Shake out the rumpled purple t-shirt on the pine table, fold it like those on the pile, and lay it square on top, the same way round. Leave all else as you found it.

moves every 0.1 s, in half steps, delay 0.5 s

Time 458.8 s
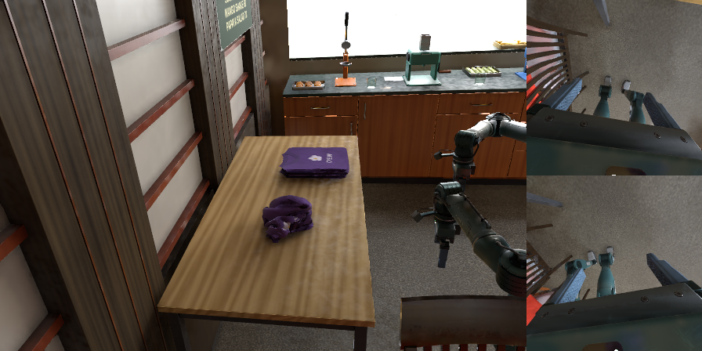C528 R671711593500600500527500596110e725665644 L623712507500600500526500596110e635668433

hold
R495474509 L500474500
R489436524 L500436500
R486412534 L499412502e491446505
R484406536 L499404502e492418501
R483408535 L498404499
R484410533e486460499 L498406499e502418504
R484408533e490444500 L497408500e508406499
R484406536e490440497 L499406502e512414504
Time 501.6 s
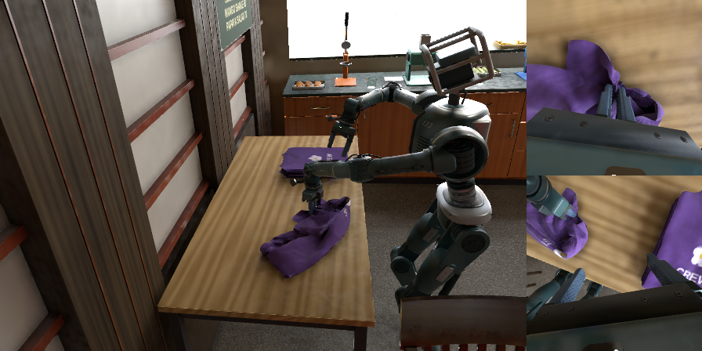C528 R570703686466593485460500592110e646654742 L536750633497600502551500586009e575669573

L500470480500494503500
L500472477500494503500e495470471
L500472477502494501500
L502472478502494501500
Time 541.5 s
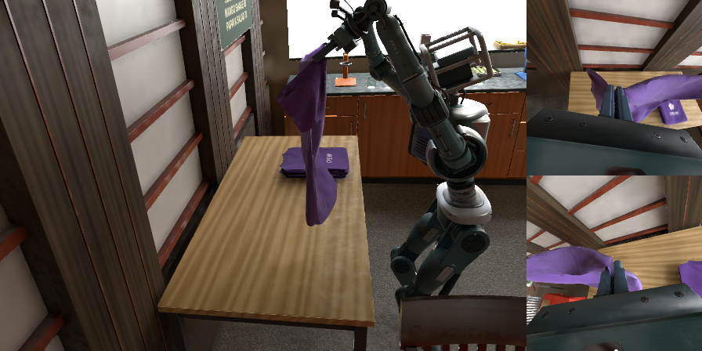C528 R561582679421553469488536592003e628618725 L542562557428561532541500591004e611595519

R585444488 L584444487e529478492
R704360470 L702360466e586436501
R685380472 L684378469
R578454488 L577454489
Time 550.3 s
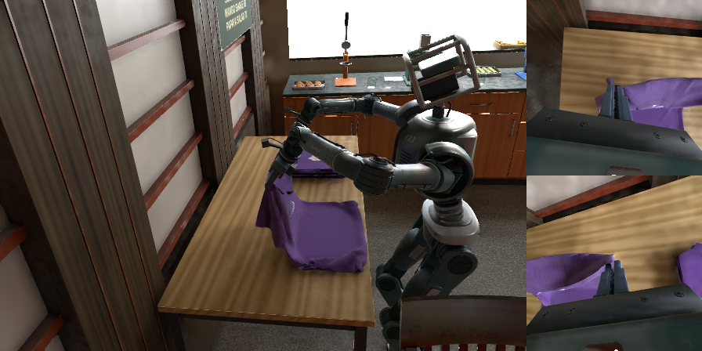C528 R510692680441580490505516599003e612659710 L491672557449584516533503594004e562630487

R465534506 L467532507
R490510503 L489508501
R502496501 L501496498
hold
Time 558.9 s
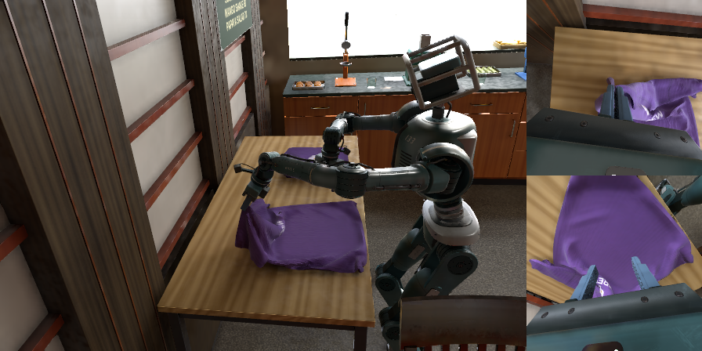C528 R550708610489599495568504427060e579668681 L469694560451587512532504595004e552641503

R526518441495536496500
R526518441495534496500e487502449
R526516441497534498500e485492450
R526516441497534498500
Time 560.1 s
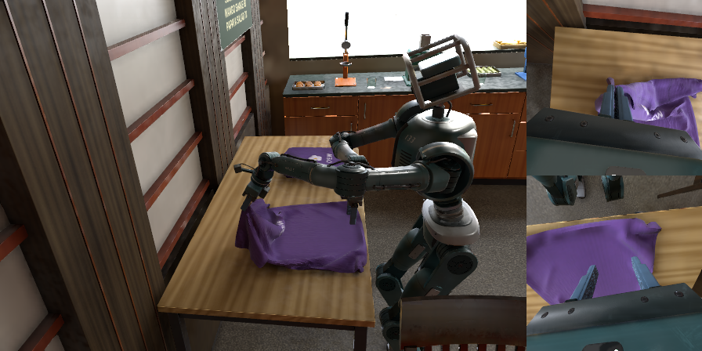C528 R567720570493600494493493400060e569677646 L469694560452587512532504595004e552641503

R486502489 L474470500499498507500
R484502488 L469464501500500510500
R486502486 L470464499501500511500
R486504486 L470464499501500511500
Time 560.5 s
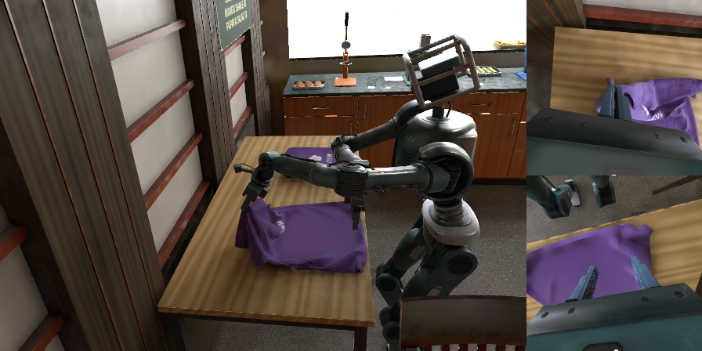C528 R569721565494600493484492402060e570679642 L469694560451587513532504595004e552641503

R486504486 L472464501503500510500e500484513
R486502486 L472466501503498510500e499486514
R486502486501500498500 L470464499501498511500
R486502486 L470464499500500510500
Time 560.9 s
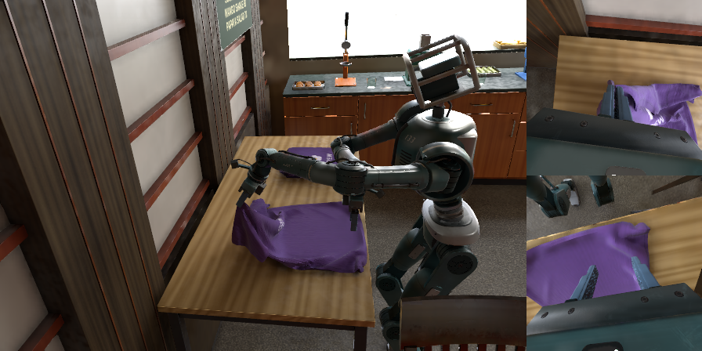C528 R566721563494600493485492401060e570679640 L465688560448584512531505595004e552640505

R486502486 L470464499500500510500
R484502488 L472464501501500511500
R484502488 L472464501503498510500
R486502486 L470464499503498510500
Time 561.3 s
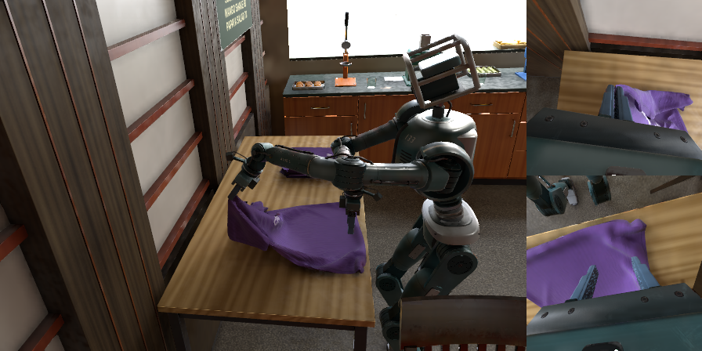C528 R563722560494600493485492401060e569678637 L459681560441580513530506595004e551637508

R486502486 L473468499500500510500
R491502493 L484480500499500507500
L494492501
hold
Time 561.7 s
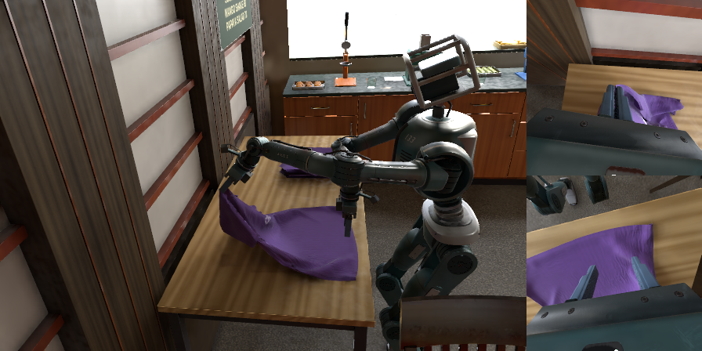C528 R560723557495600494485493401060e569677634 L452673560435575514530508595004e551637512

L500500500
hold
hold
hold
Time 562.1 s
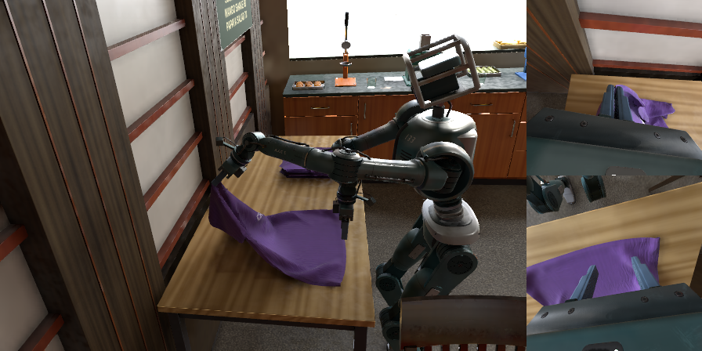C528 R557723555495600494485493401060e569677631 L447666560431571514529509595004e550636516

hold
hold
hold
hold
hold
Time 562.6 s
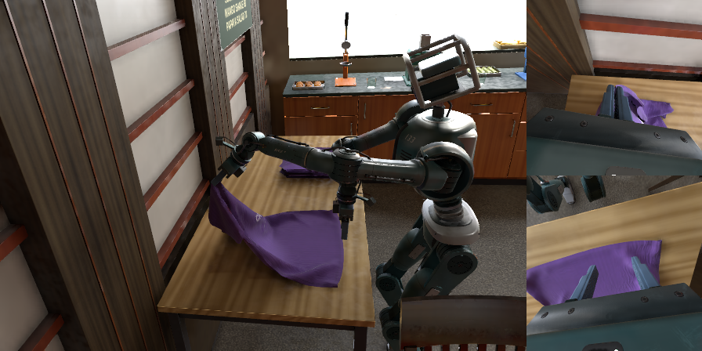C528 R557723555495600494485493401060e569677631 L447666560431571514528509595004e550636516

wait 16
L500500503 B500501500
L501500508 B500503500
L501500511 B500505500
L502500514 B500507500
L502500517 B500509500
L504498521 B500511500
L504498524 B500512500
L505498527 B500513500
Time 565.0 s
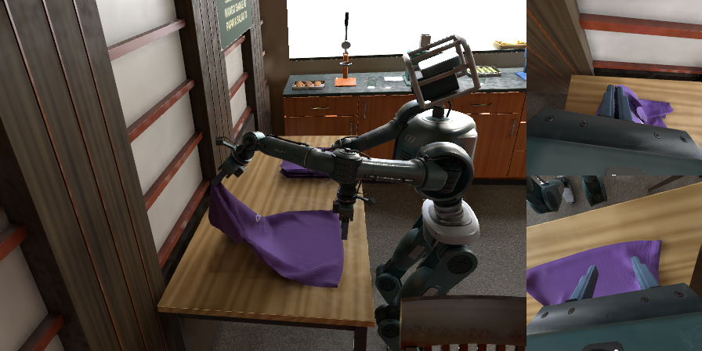C528 R557723554495600494485493401060e569677631 L447666561431571514528509595004e550636516

L505500527 B500514501
L505500529 B500515501
L504500531 B500515500
L504500531e500496526 B500515500
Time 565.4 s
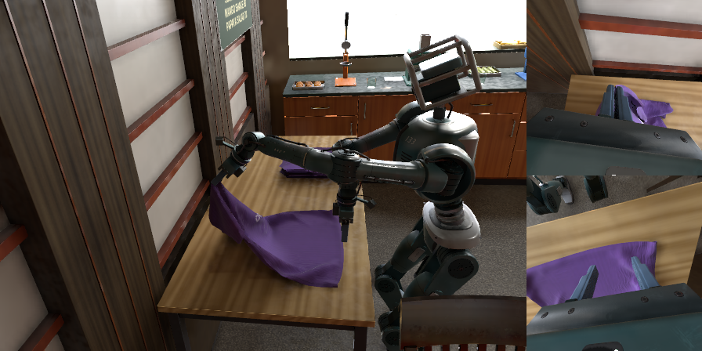C528 R556723550495600494485493401060e569677627 L447666561431571514528509595004e549636515

R500500500 L504500534e502494527 B500515500
L505498532 B500515500
L505498529 B500515500
L505500527 B500514500
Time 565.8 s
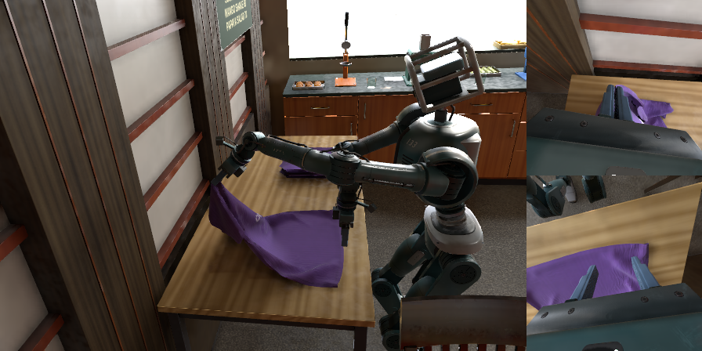C528 R555723544495600494485493401060e568677621 L447666560431571514528509595004e548636513

L504500524 B500513500
L504500524 B500511501
L504500521 B500510501
L502500520500502500500 B500509500
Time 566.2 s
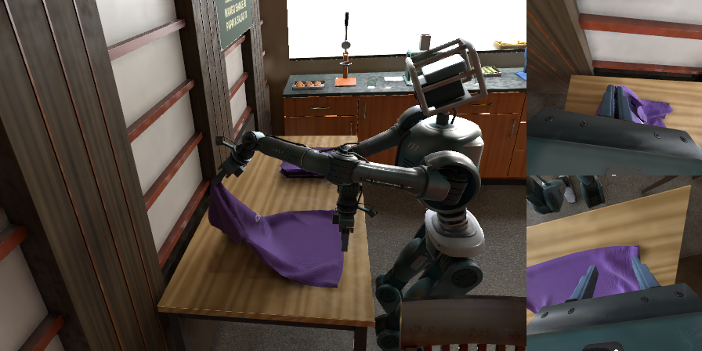C528 R554723537495600494485493401060e567677614 L447666561431571514528509595004e547635512

L500498513 B500507500
L501498508 B500504500
L502500507 B500502500
hold
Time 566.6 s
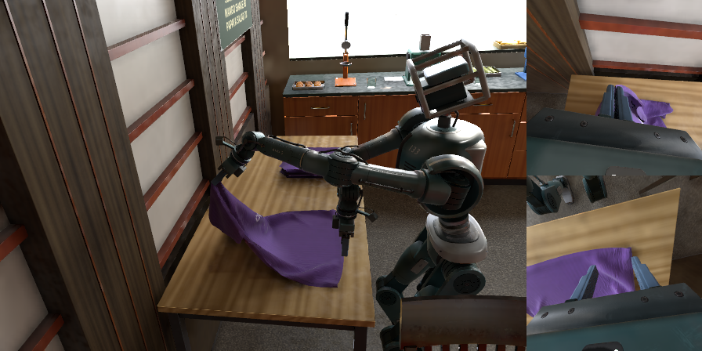C528 R553723531495600494485493401060e566677608 L447666561431571514528509596004e546636511

hold
L500500500
hold
R500502500500500500485
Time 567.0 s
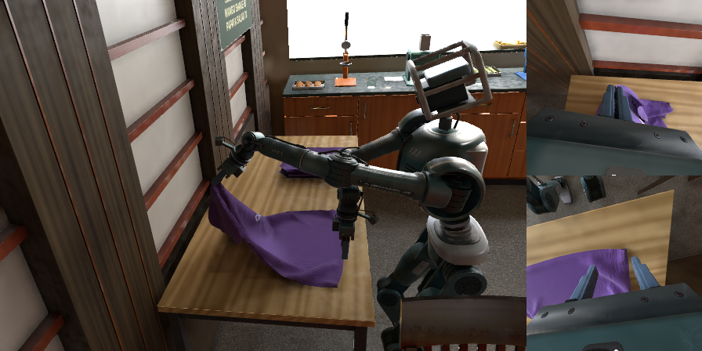C528 R553723528495600494485493401060e565677605 L446666560431571514529509595004e546636510

R492518497501500498500
R483538492502500497500
R477548490504500498500
R475550490504500498500
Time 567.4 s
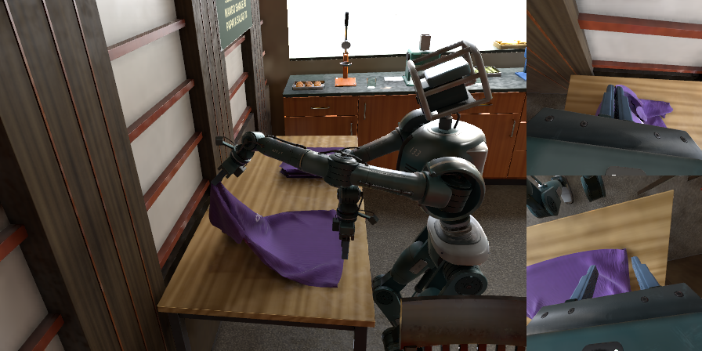C528 R553723528495600494485493401060e565677605 L447666561431571514529509595004e546636510

R477550490504500495500
R477550490504500495500
R477550490504500498500
R477548490504500498500
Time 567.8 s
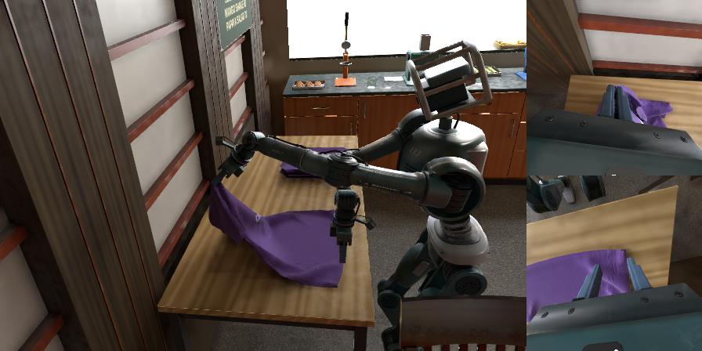C528 R550729527496600495485495401045e566678603 L447666561431571514529509595004e546636510

R485532493
hold
hold
hold
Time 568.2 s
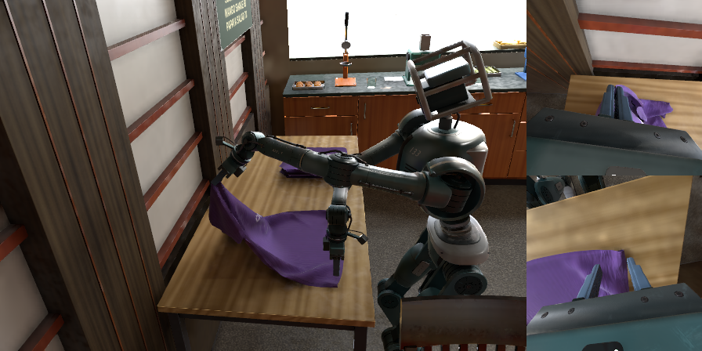C528 R545740525499600499485499401045e568681597 L447666561431571514529509595004e546636510

hold
hold
R500500500
hold
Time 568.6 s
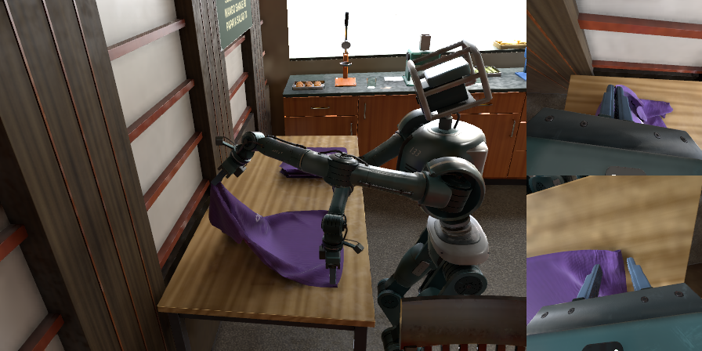C528 R543746524500600500485500401045e570682592 L447666561431571514529509595004e546636510

hold
R502508501
R502520501500502500500
R502526501
R504524501
R503520502
R499514502
R498512499
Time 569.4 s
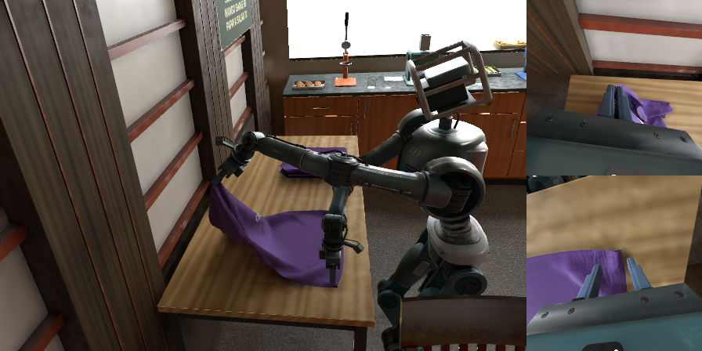C528 R543747524500600500485500401045e570683593 L447666561431571514529509595004e546636510

R501512498
hold
R500504500
hold
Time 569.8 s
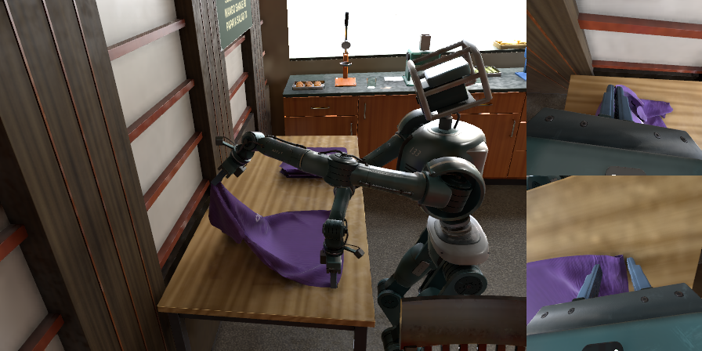C528 R543752524500600500484500401045e571685592 L447666561431571514529509595004e546636510

hold
hold
hold
hold
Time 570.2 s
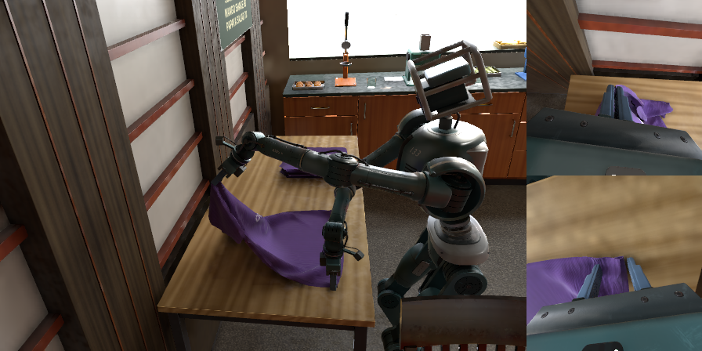C528 R543754524500600500484500401046e571686592 L447666561431571514529509595004e546636510

R500504500500500500497
hold
R500504500497500500497
hold
R500504500500500500497
hold
R501504498500500500497
hold
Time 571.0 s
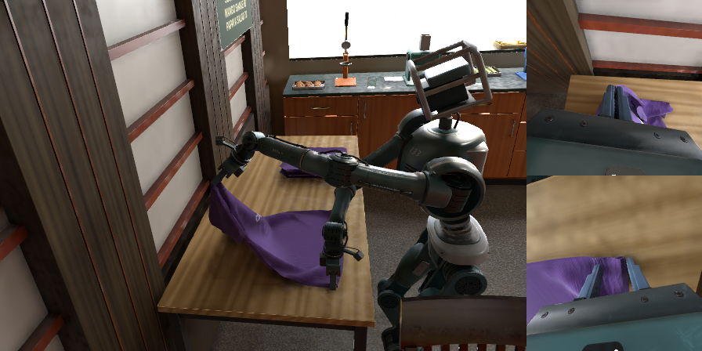C528 R543754524500600501484501401043e572686591 L447666561431571514529509595004e546636510

R500504500497500500497
hold
R500504500498500499497
hold
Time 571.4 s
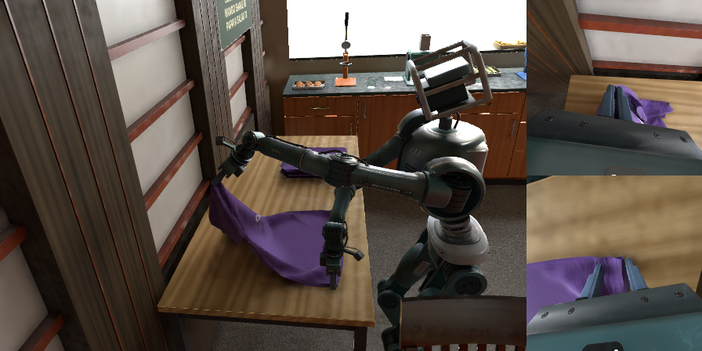C528 R543754524500600501484501401039e571686591 L447666561431571514529509595004e546636510

R500504500500500500497
hold
R500504500500500500497
hold
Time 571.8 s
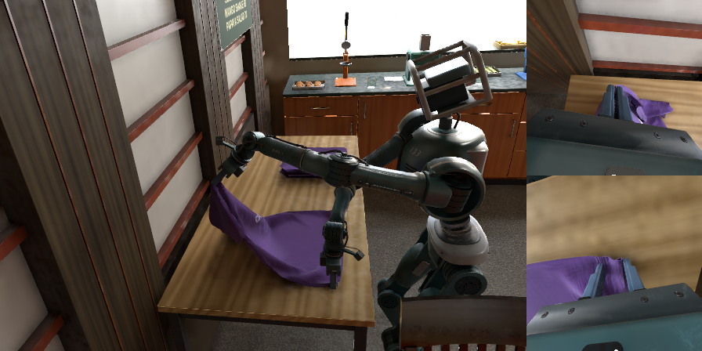C528 R543754524500600500485500401033e571686592 L447666561431571514529509595004e546636510

R501504498500500500497
hold
R500504500497500500497
hold
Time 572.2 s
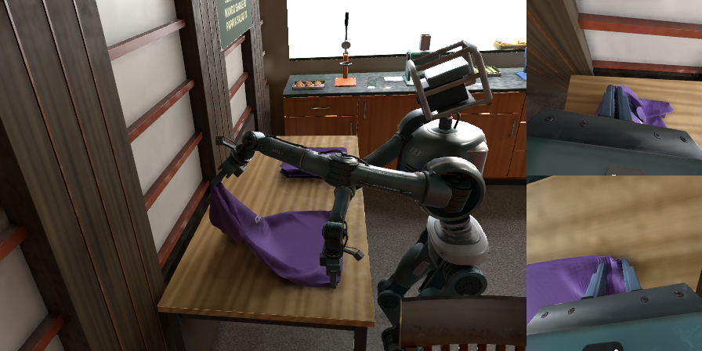C528 R543754524500600500485500401028e571686592 L447666561431571514529509595004e546636510

R500504500500502500497
hold
R500504500500500500497
hold
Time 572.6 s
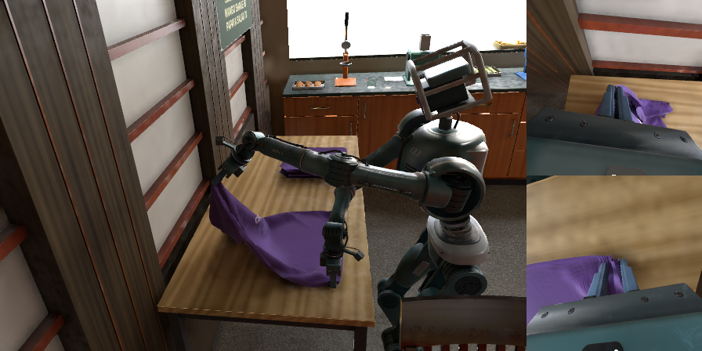C528 R543754524500600501485501401022e572686591 L447666561431571514529509595004e546636510

R500504500498500499497
hold
R500504500500500500497
hold
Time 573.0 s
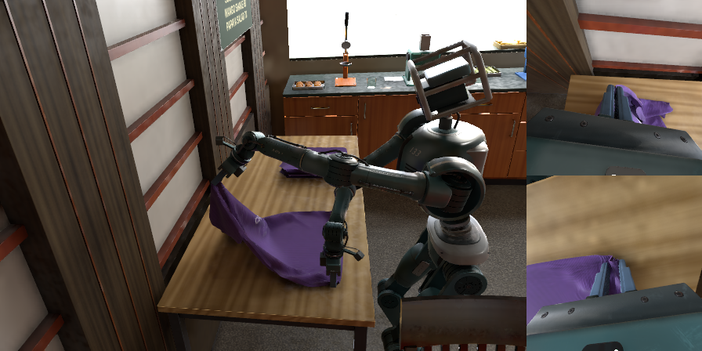C528 R543754524500600501484500401017e571686592 L447666561431571514529509595004e546636510

R500504500500500500497
hold
hold
hold
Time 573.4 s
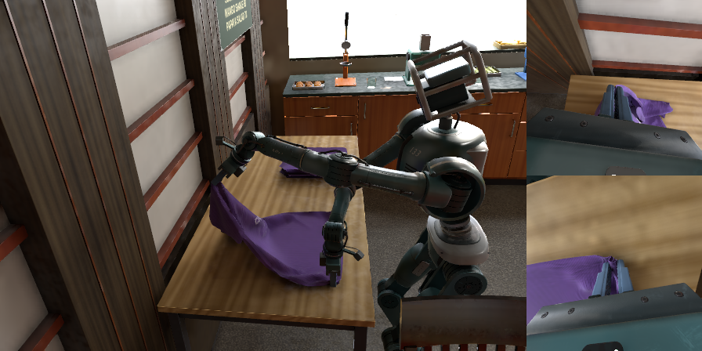C528 R543754524500600500484500401012e571686592 L447666561431571514529509595004e546636510

R500504500500500500497
hold
R502504501
hold
hold
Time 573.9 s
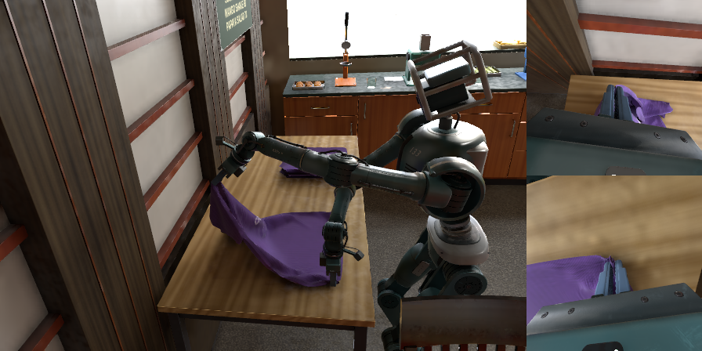C528 R543754524500600500484500401007e571686592 L447666561431571514529509595004e546636510

R505486504497500500500 L500492497
R508466506496498502500 L500486497
R509454507496496502500 L500482497
R511454506496496502500 L501484498
R509456505498496503500 L500484497
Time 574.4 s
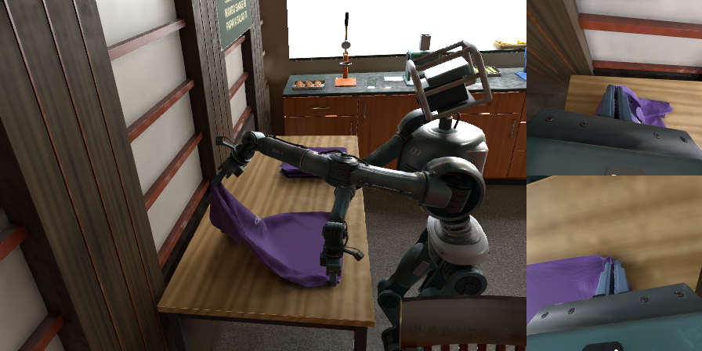C528 R543754524500600500484500401004e571686592 L447666561431571514529509595004e546636510

R509454507498496503500 L500484497502500501500
R514446518496494505500 L500478490504496501500
R517438531498490506500 L498474480507490501500
R519434538499490507500 L499472476510490500500
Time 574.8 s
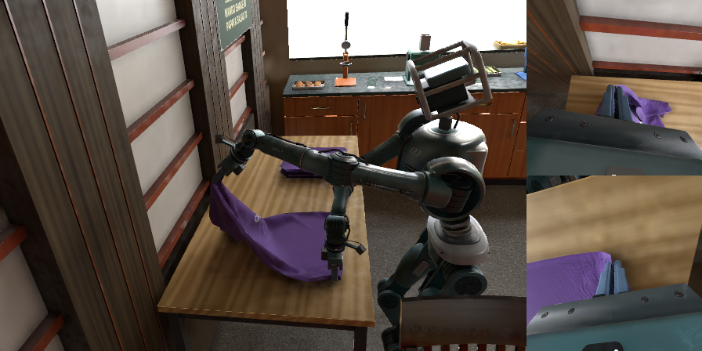C528 R545747525498600498486498401004e569684596 L447664560431571514529509595004e546635511

R519434538498490509500 L499472476510490500500
R517436536498488509500 L500472474508490499500
R519436538499488507500e495480539 L500472477508490499500
R520434536499488507500 L499470476510488500500
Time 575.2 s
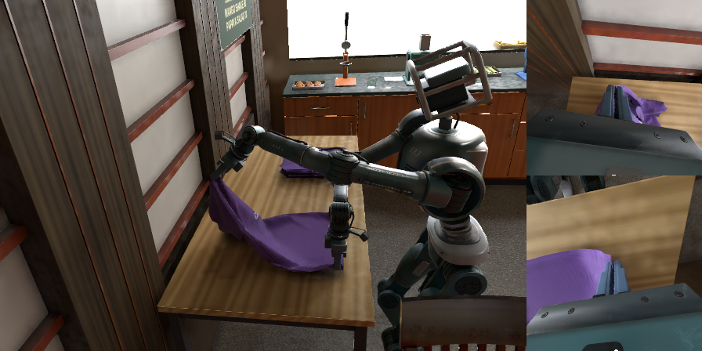C528 R547736527495600495490494401004e567680603 L447660559431570515528508596004e547634510

R520434536498488509500 L499470476510488500500
R519434538498490509500 L499472476510490500500
R519434538499490507500e496452540 L499472476509490502500
R518436535499488507500e498440539 L499472476507490501500
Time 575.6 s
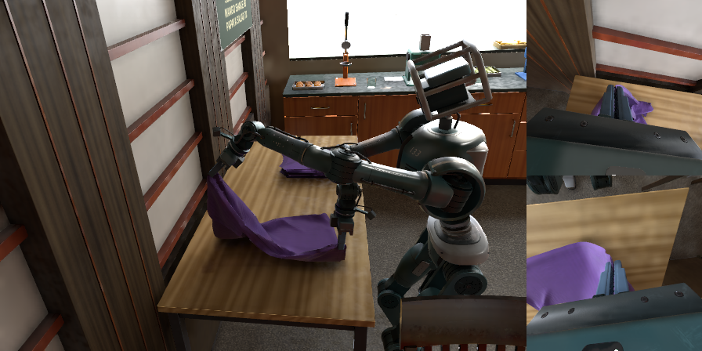C528 R551722536489599493498492400004e564674613 L446654554430570514520501598004e547631506

R518434535498488509500e502446537 L499472476508490499500
R517432536497490508500e505450542 L500472477510490500500
R519434538498490506500e509438543 L499472476510490500500e503496492
R520434536499488507500e512442540 L499472476510490500500e505488497
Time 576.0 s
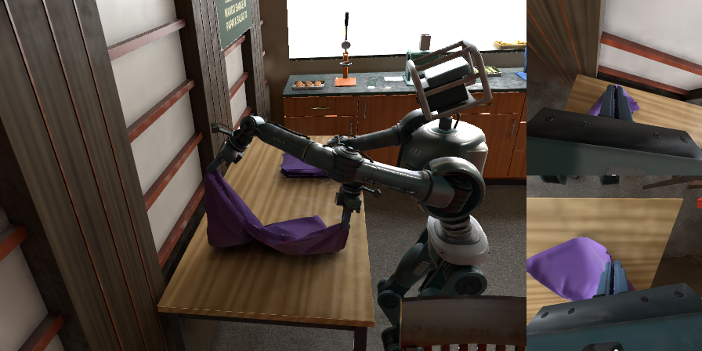C528 R555706544483598490508491401004e563668622 L446647548428569513512493599004e548628503

R517434536500488510500e514452537 L501470476510488500500e508482493
R511436544504488511500e521442544 L511468476513486500500
R503440548509486512500e525440545 L521470476516486500500
R500440548509484512500e528452542 L527472475516486500500
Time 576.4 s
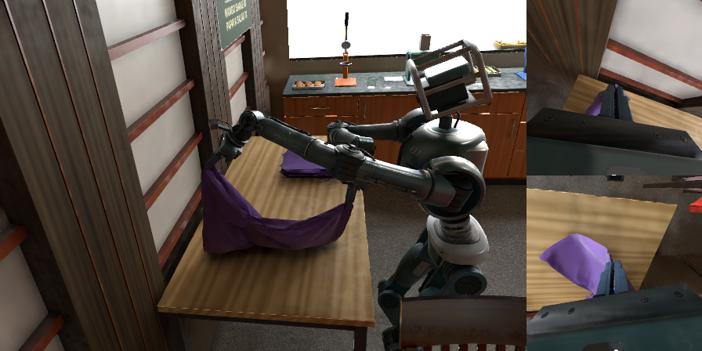C528 R559691552477596486516490402004e563656631 L446641543427568512504487599004e548626500

R499444547509484512500e531456542 L526472477516488500500
R499466530505492509500e522468527 L517482488511492499500
R500490510502498504500 L505494497
hold
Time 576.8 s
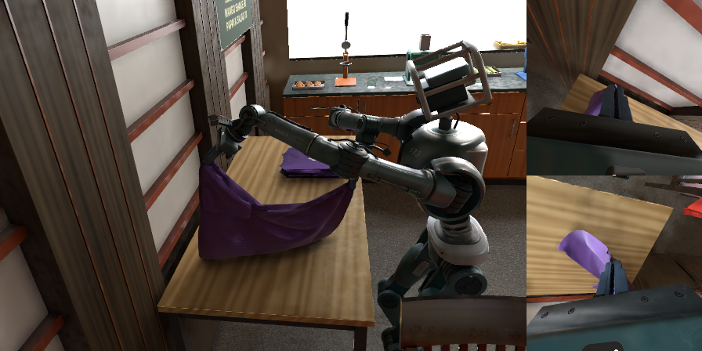C528 R563677561472595485526492404004e567643641 L447634538426567512495478597004e550623498

hold
hold
R501474521505494507500e516480518 L513486490507494501500
R499446543509486512500e540456539 L524474479514488501500
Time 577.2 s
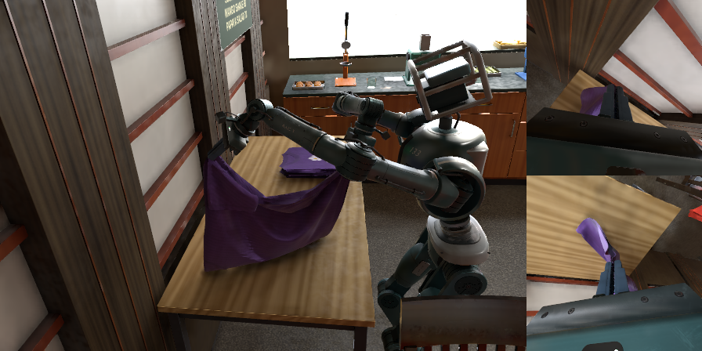C528 R563666570465593486536500407004e573634649 L452629533425566512487468594004e552619489

R500436551509484515500e547460547 L531466473517486501500
R500438551509484515500e545472543 L529468477517486498500
R499438553510484513500e551470542 L526468477517484498500
R500438551510486513500e553470539 L526470477518484499500
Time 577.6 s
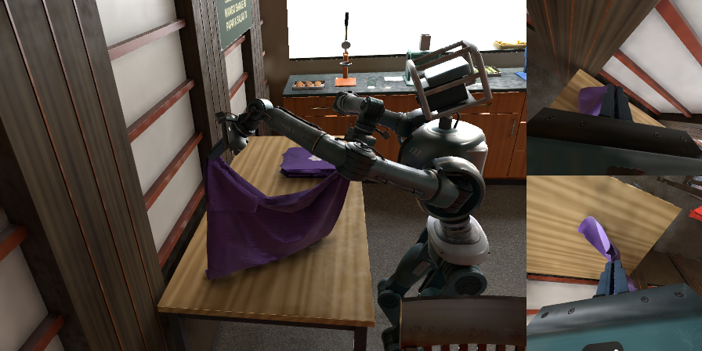C528 R563666570465593487536500407004e573633649 L452629533426566512487468594004e552619489

R502438550509486515500e546484536 L527468475518486499500
R499438550509484515500e550486537 L528470474518486499500
R499440550510484513500e554482535 L527470475516486500500
R500438548512484514500e548488530 L527468475516486500500
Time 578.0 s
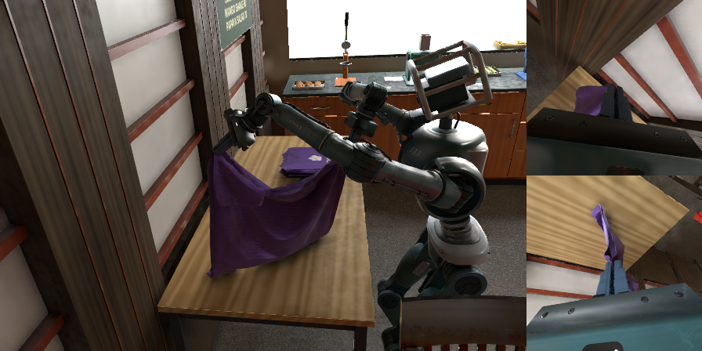C528 R563653581456589488546510412004e582626658 L458623528424564513478457587004e556616481

R499438550510486516500 L529468477518486499500
R497440549510486513500e540498524 L530470478518486499500
R486446550519486512500e538490517 L544472479518484499500
R473450550526486513500e531484509 L563472481520484498500
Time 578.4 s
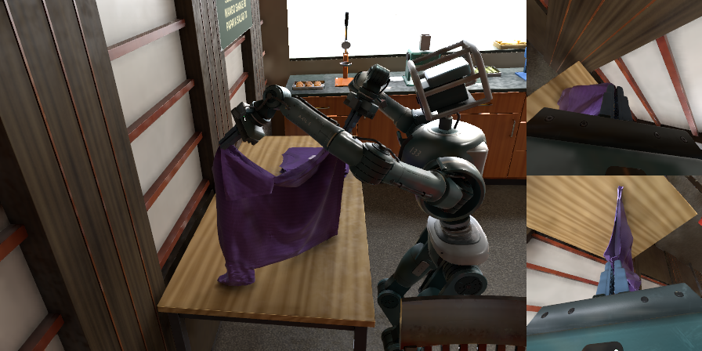C528 R562639592448585488554522419004e593621667 L464616523423563513468445577004e559614474

R468452551530486513500e528482504 L573472481521484499500
R466452550530486513500e526482503 L575474482521484499500
R468450551530486513500e524484501 L572474483521484499500
R466450552530486513500e517490501 L572474483522486497500
